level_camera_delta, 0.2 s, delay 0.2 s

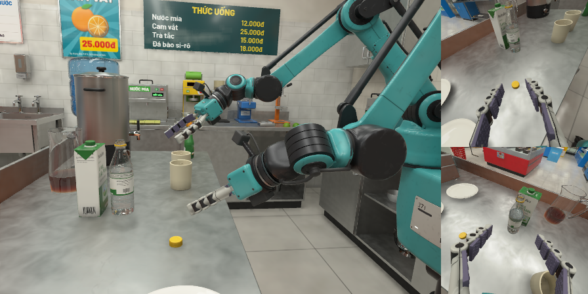R -134 149 837, -72 58 -38, -44 3 90, 94. L -25 240 567, -66 58 48, 57 -3 82, 50. Camera 1246, 1 21 98, 100 -4 0

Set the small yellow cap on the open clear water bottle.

R453524473501508507500 L462557522498496502500
